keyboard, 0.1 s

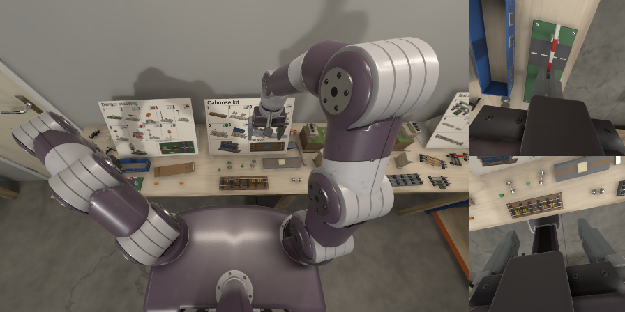R 109 533 390, 0 100 0, 100 0 0, 94. L -525 779 329, 0 100 -3, 5 -3 -100, 3. Base. Head 0 60. Camera 861, 0 87 50, 100 0 0

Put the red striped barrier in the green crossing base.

L> a2 f6 l1 x3
